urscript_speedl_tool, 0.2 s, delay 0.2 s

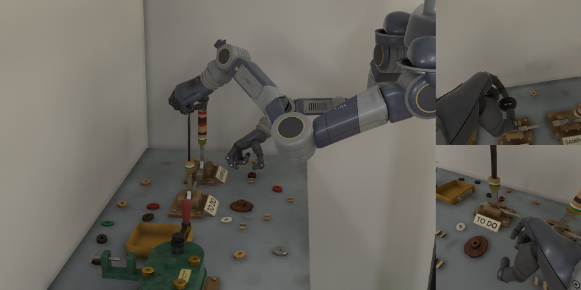R 91 703 1697, -1 87 -50, -100 1 4, 25, tips 16 19 107, 16 74 107, 6 44 74, -10 41 66, -21 39 59. L -77 484 1608, -3 87 50, 100 0 5, 13, tips 17 -27 107, 17 -65 108, 6 -45 63, -10 -43 56, -22 -41 51. Base. Camera 782, 0 34 94, 100 -1 0

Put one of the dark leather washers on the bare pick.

speedl(in_tool([0.000, 0.000, 0.000, 0.00, 0.00, 0.00]), a=5) # right
rq_move(190) # right
set_thumb([0.000, 0.000, 0.000]) # right
set_index([0.000, 0.000, 0.000]) # right
set_middle([0.000, 0.000, 0.000]) # right
set_ring([0.000, 0.000, 0.000]) # right
set_little([0.000, 0.000, 0.000]) # right
speedl(in_tool([-0.047, -0.001, 0.084, 0.00, 0.00, 0.00]), a=5) # left
rq_move(255) # left
set_thumb([0.000, 0.000, 0.000]) # left
set_index([0.000, 0.000, 0.000]) # left
set_middle([0.000, 0.000, 0.000]) # left
set_ring([0.000, 0.000, 0.000]) # left
set_little([0.000, 0.000, 0.000]) # left
set_base([0.000, 0.000, 0.00])
